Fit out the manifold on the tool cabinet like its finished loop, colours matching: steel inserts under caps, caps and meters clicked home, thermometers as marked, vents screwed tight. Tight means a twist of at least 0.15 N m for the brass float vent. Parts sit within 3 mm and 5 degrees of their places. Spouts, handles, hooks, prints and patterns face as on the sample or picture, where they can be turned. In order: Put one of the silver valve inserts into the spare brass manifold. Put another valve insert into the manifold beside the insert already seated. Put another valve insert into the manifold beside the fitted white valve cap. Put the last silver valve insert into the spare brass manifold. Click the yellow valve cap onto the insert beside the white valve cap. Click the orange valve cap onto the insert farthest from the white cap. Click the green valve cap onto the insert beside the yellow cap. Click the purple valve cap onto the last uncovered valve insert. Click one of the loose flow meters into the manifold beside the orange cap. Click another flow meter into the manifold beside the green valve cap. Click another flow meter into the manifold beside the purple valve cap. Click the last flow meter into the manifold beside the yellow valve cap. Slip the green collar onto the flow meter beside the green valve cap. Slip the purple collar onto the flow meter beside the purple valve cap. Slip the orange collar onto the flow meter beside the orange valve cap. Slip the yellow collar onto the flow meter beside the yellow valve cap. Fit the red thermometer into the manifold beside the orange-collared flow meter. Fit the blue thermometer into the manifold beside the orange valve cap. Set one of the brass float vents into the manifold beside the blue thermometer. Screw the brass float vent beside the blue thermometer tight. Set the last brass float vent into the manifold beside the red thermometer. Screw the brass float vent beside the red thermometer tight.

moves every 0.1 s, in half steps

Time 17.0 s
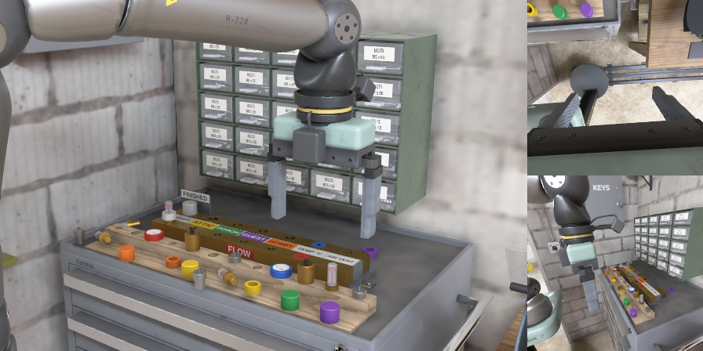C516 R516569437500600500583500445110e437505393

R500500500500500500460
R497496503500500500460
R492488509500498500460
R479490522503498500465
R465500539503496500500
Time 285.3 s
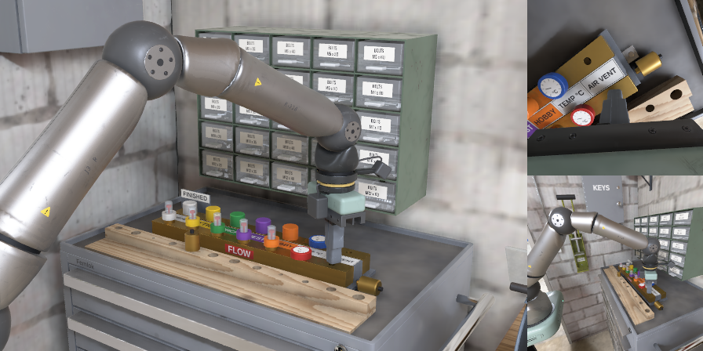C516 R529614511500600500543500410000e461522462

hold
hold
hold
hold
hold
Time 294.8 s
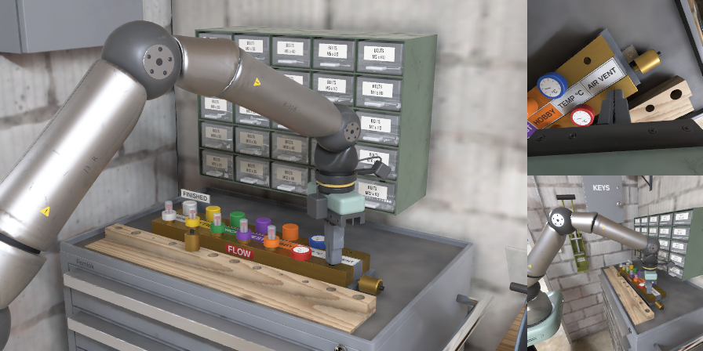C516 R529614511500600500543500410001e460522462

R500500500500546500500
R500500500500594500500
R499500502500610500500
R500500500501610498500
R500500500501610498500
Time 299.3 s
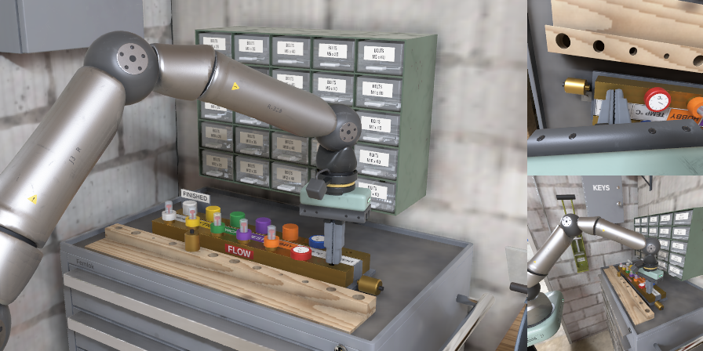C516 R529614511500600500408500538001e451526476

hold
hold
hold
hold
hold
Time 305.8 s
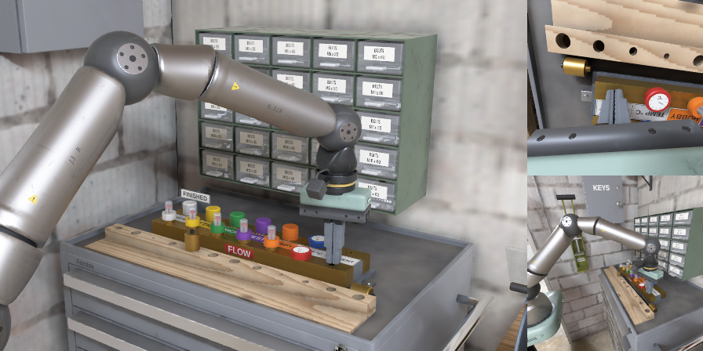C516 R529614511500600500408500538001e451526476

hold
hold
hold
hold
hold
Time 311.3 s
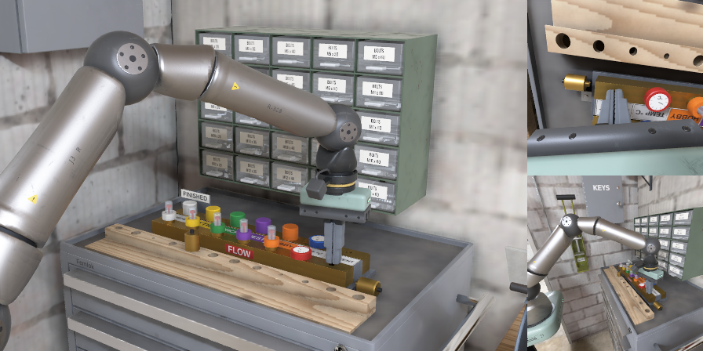C516 R529614511500600500408500538001e451526476

hold
hold
hold
hold
hold
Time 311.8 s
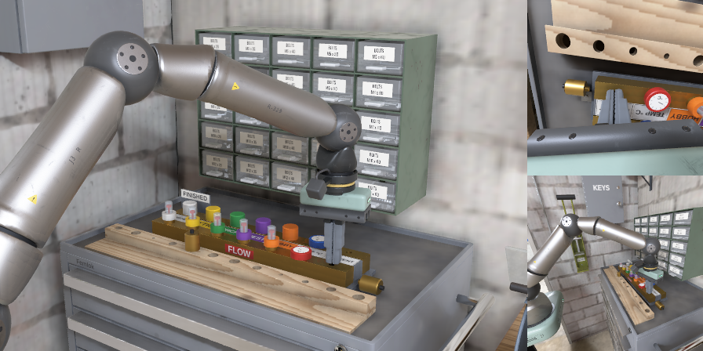C516 R529614511500600500408500538001e451526476

hold
hold
hold
hold
hold
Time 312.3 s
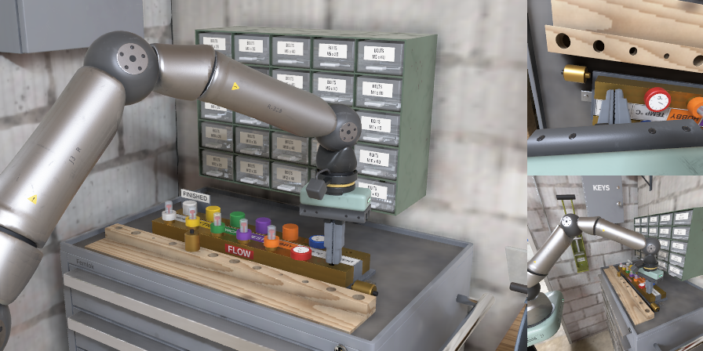C516 R529614511500600500408500538001e451526476

hold
hold
hold
hold
hold
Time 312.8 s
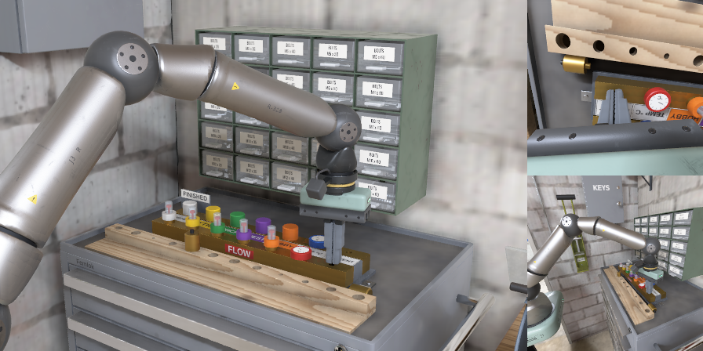C516 R529614511500600500408500538001e451526476

hold
hold
R500500500500454500500
R500500500500408500500
R501500498500394500500
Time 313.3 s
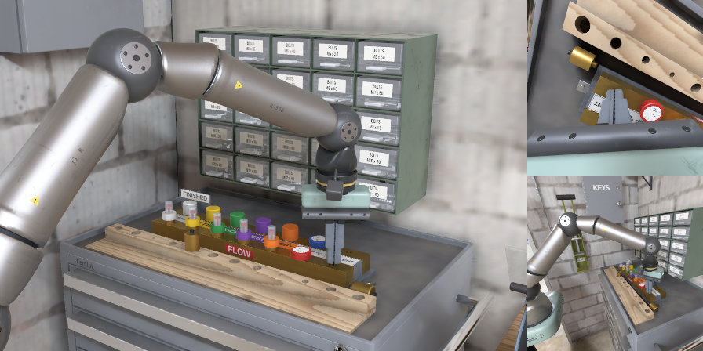C516 R529614511500600500400500505001e452525474

R500500500500392500500
R499500502500392500500
R500500500500392500500
R500500500500392500500
R500500500500392500500
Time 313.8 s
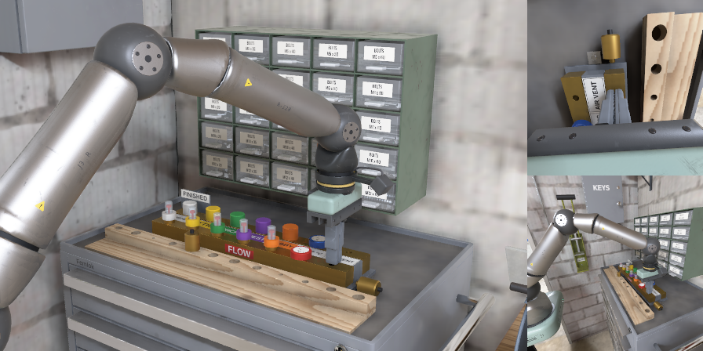C516 R529614511500600500452500412001e456523467

R500500500500392500500
R500500500500400500500
R500500500500438500500
hold
hold
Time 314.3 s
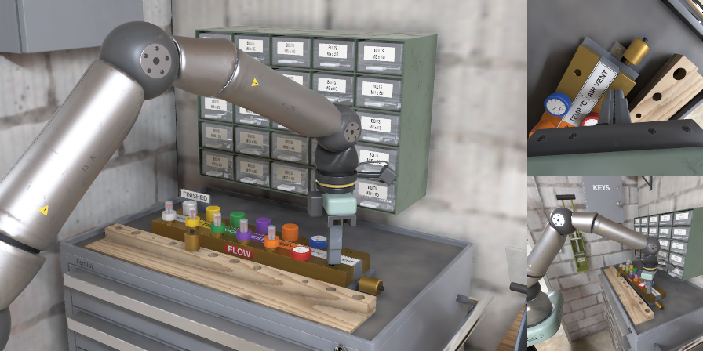C516 R529614511500600500509500400001e459523463

R500500500500500500500
hold
hold
hold
hold
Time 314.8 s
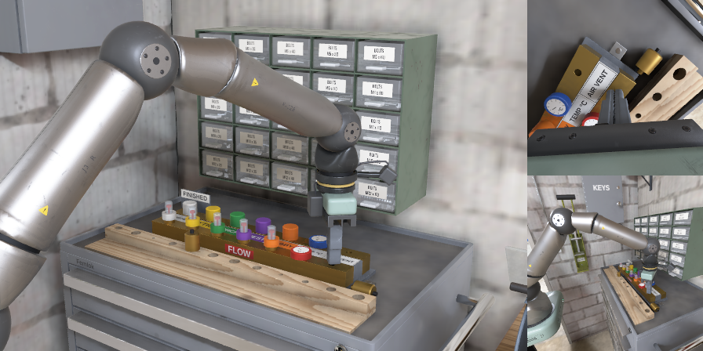C516 R529614511500600500509500400001e459523463

R496488502
R488478505500496500500
R470470511498488499500
R449466520500480500500
R429464529500472500500
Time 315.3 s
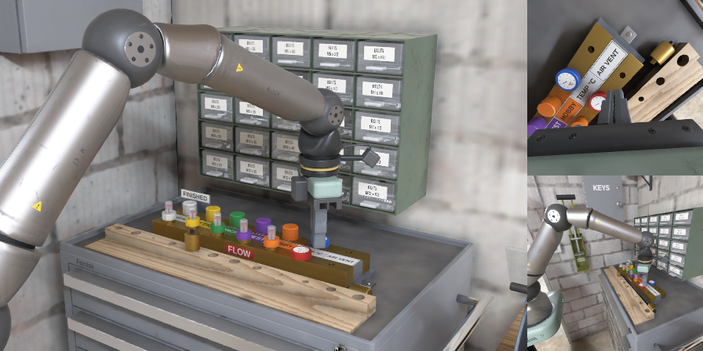C516 R521607515500600500520500402001e455519462

R419468532500468500500
R414474535499466502500
R412478534499464502540
R414484535500464500500
R412490536500466500500
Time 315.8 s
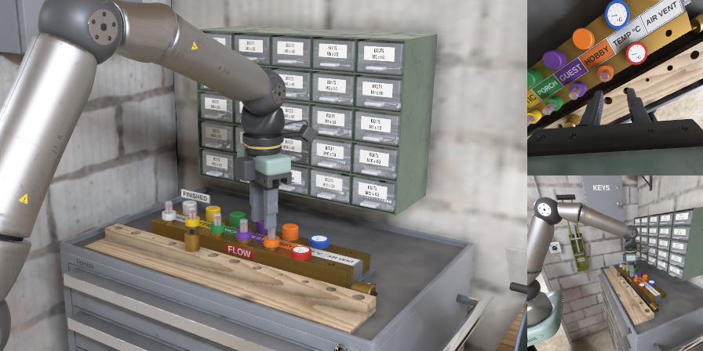C516 R497600524500600500551500414041e443511459

R412498536500466500500
R414504535500466500500
R414508535500466500500
R416512532499468502500
R427516528499472502500
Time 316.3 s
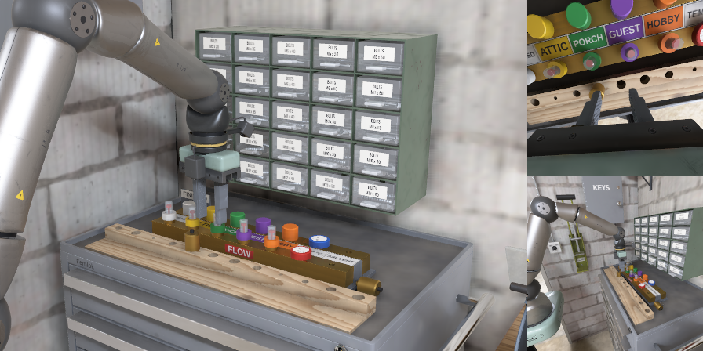C516 R474602533500600500575500434041e435509459

R441518524500476500500
R460518516500484500500
R478514511500492500500
R492508504
hold
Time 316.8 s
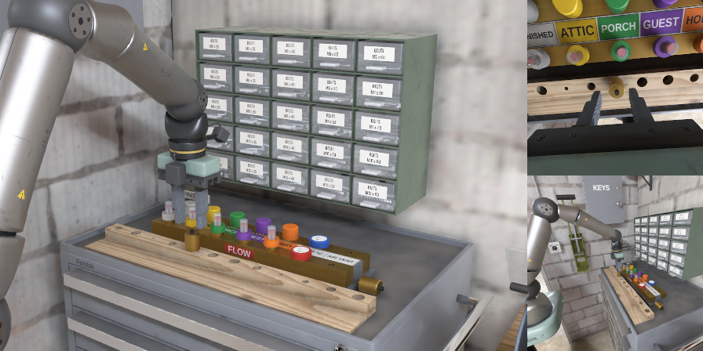C516 R466606536501600500582499442041e433509461

hold
hold
hold
hold
hold
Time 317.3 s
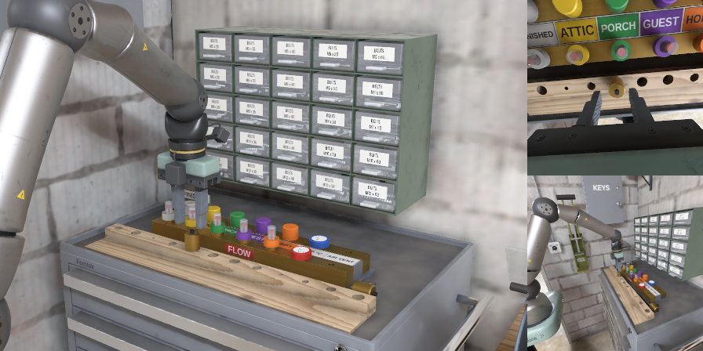C516 R466606536501600500582499442041e433509461

hold
hold
hold
hold
hold
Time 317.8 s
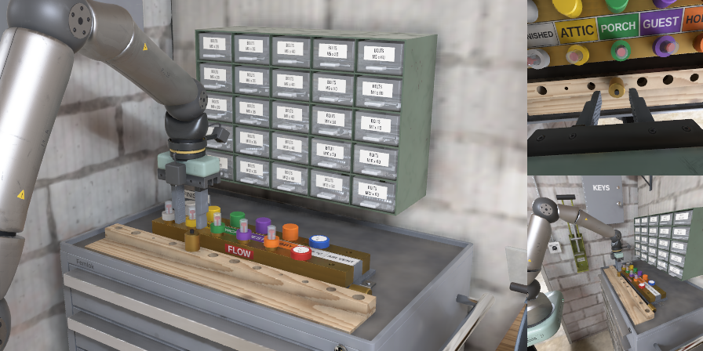C516 R466606536501600500582499442041e433509461

hold
hold
hold
hold
hold
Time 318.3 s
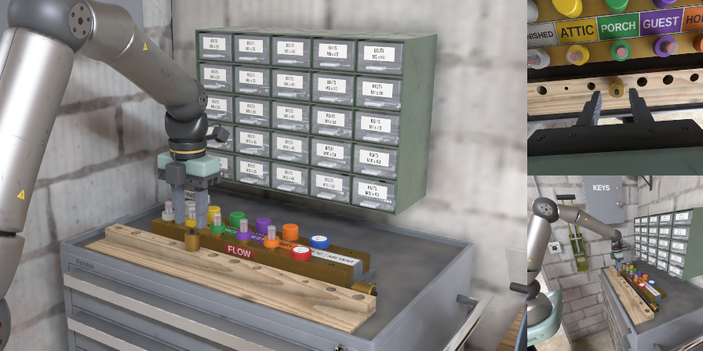C516 R466606536501600500582499442041e433509461

hold
hold
hold
hold
hold
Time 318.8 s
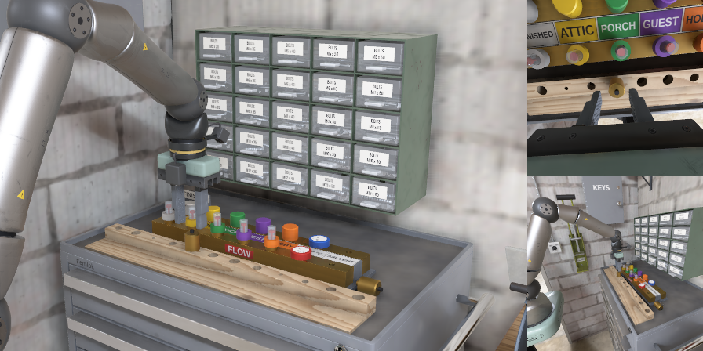C516 R466606536501600500582499442041e433509461

hold
hold
R501510498502498501500
R503520497
R503528497
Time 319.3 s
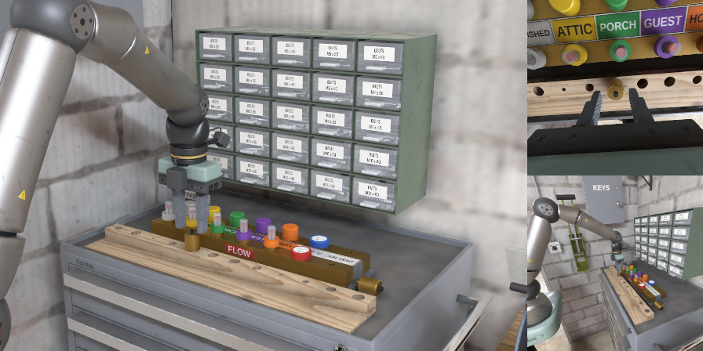C516 R466609536500600500582500443041e433509461

R501532498
R500530500
R500524500
R500516500
R500510500
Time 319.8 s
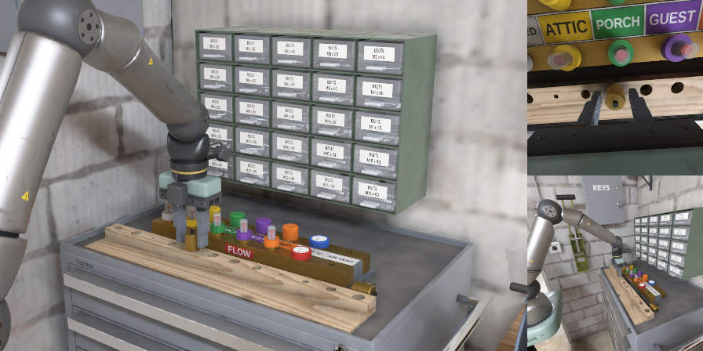C516 R466615536500600500582500443041e435511464

hold
hold
R500500500500500500496
hold
R500500500500500500496
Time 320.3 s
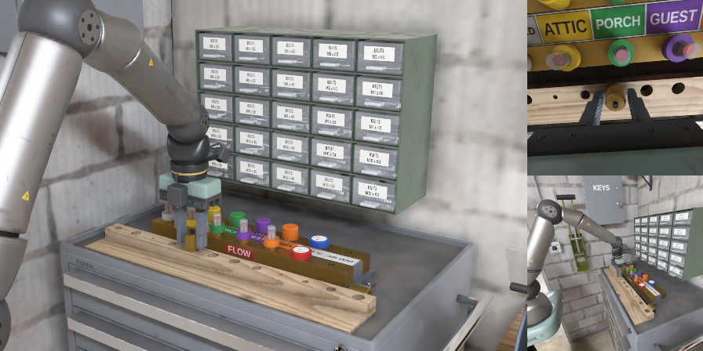C516 R466616536500600500582500443033e435511464

hold
R500500500500500500496
hold
R500500500500500500496
hold
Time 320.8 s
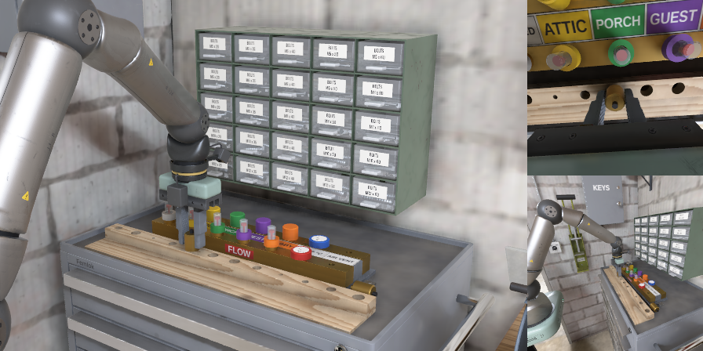C516 R466616536500600500582500443027e435511464

hold
hold
R502500501500500500496
hold
hold
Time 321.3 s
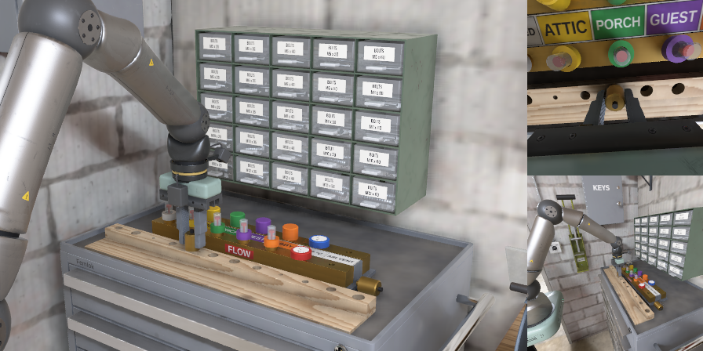C516 R466616536500600500582500443027e435511464

hold
hold
R500486500
R501472498
R510456498
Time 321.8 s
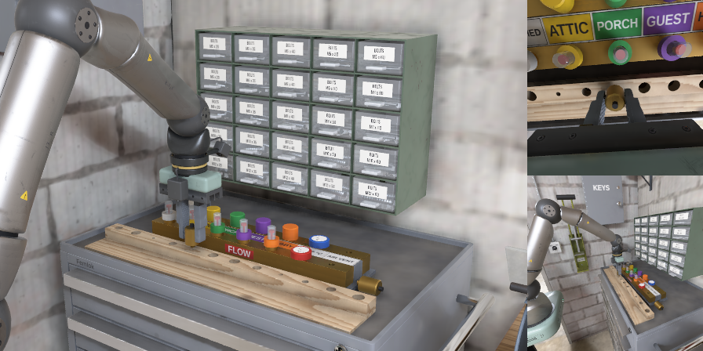C516 R467612536500600500582500443027e434511463

R521446497
R545446493
R566454490
R586466488
R595476486
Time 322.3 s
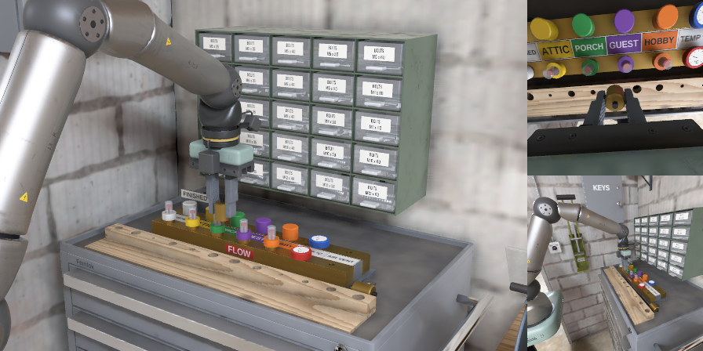C516 R483599533500600500582500443027e438510460

R599486484
R599490484
R599496484
R601502485
R601510485
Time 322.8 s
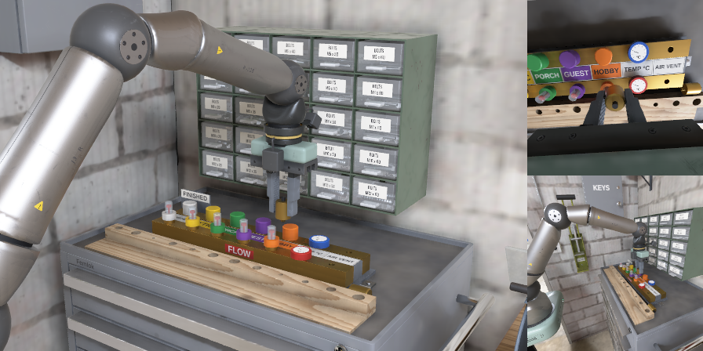C516 R511598529500600500582501443027e451517463

R599516484
R597520484
R592526486
R577532489
R557536490
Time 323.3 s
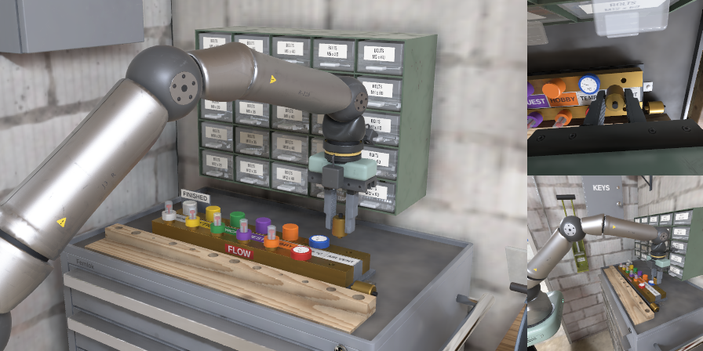C516 R535605525499600500582501443027e466530467

R532530496
R514522499500494500500
R503512500500458500500
R501504498500418500500
R500500500498402499500
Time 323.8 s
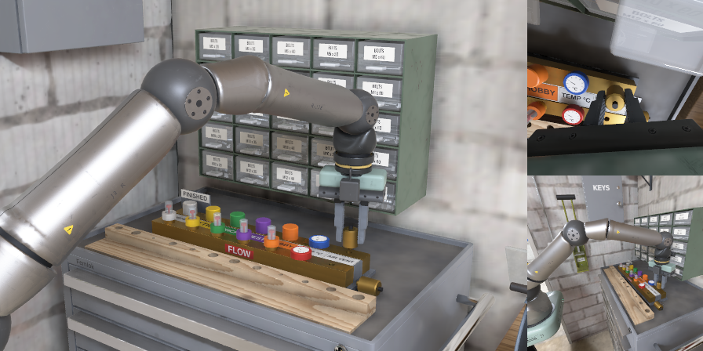C516 R538610525500600500598500481027e471534466

R500498500498400499500
R499498502500400500500
R500500500500400500500
R500500500500398500500
R500500500500398500500
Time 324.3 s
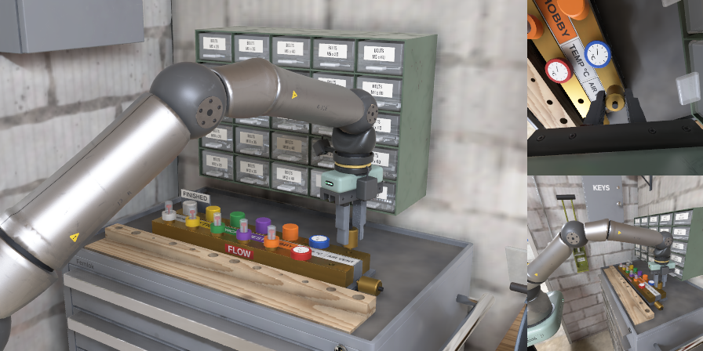C516 R538609525500600500572500570027e474535463

R500500500500398500500
R500500500500400500500
R500498500500400500500
R500498500500406500500
R500500500500442500500
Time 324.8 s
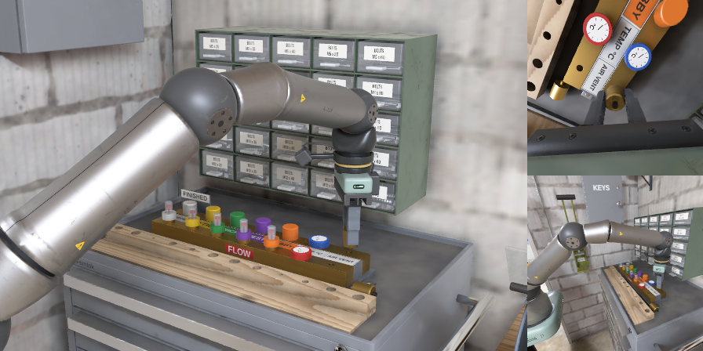C516 R538609525500600500491500600027e478537459

R500500500502480501500
hold
R500500500500500500500
R500500500
hold
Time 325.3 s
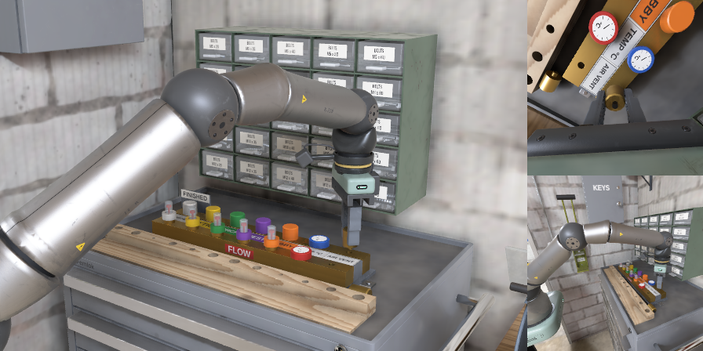C516 R538609525500600500487500599027e478537458

hold
hold
hold
hold
hold
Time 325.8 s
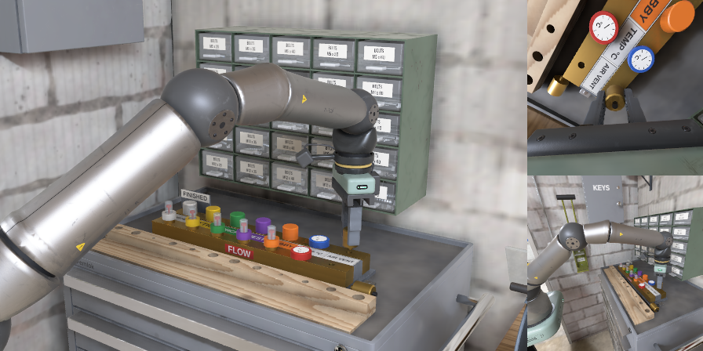C516 R538609525500600500487500599027e478537458

hold
hold
hold
hold
hold
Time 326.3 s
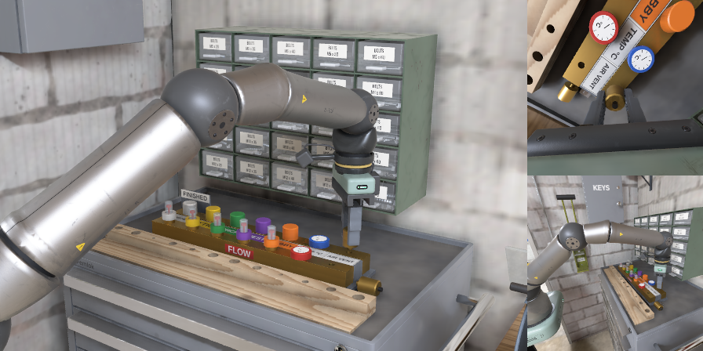C516 R538609525500600500487500599027e478537458

hold
hold
hold
hold
hold
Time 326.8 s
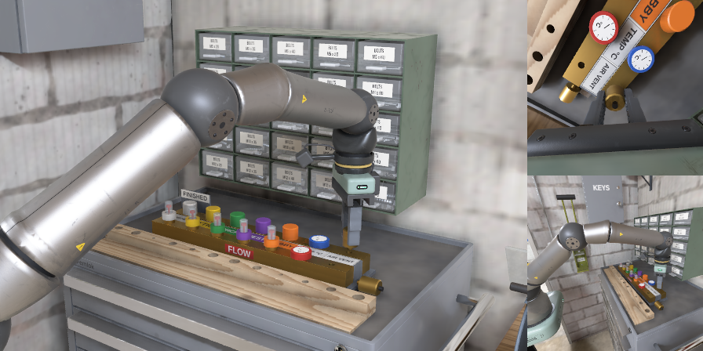C516 R538609525500600500487500599027e478537458

hold
hold
hold
hold
hold
